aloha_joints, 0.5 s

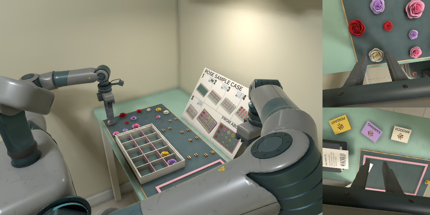R joints 131 35 -126 92 -58 81 -39, 627 -255 173, 0 0 -100, -99 13 0, 34. L joints 119 81 -112 114 -84 94 24, 465 508 45, 0 0 -100, -14 -99 0, 49. Torso joints 528. Base. Camera 76 -582 727, 48 73 -49, 82 -57 -5
[2.074, 1.415, -1.960, 1.987, -1.460, 1.638, 0.416, 0.38, 2.282, 0.618, -2.193, 1.599, -1.012, 1.414, -0.681, 0.26, 0.528, 0.000, 0.000, 0.000]

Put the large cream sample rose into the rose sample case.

[2.046, 1.420, -1.968, 1.994, -1.479, 1.608, 0.421, 0.38, 2.282, 0.619, -2.193, 1.599, -1.012, 1.414, -0.681, 0.26, 0.528, 0.000, 0.000, 0.000]
